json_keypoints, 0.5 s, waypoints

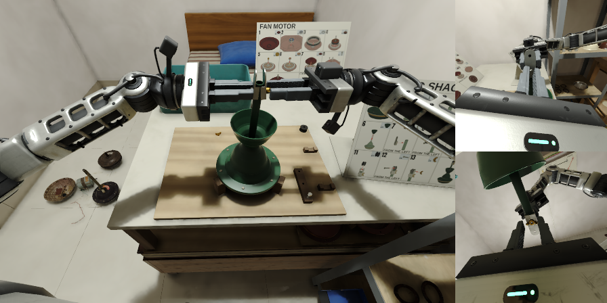R 464 -31 314, -17 98 -2, -98 -17 12, 28. L 453 23 314, 17 -99 1, -95 -16 -28, 9. Base. Head 8 49. Camera 117 12 513, 65 10 -75, 15 -99 0
{"right": {"points": [484.5, -148.8, 316.3, 487.4, -26.5, 311.3, 440.2, -34.6, 317.1]}, "left": {"points": [433.4, 141.3, 313.1, 439.7, 20.7, 309.7, 467.2, 25.4, 317.8]}, "base": [0.0, 0.0, 0.000], "head": [0.146, 0.851]}

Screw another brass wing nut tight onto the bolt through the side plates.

{"right": {"points": [484.1, -148.7, 315.9, 481.8, -27.0, 329.1, 444.6, -34.0, 299.3]}, "left": {"points": [433.2, 141.4, 312.9, 447.0, 22.1, 321.6, 459.9, 24.1, 306.3]}, "base": [0.0, -0.1, 0.000], "head": [0.144, 0.850]}
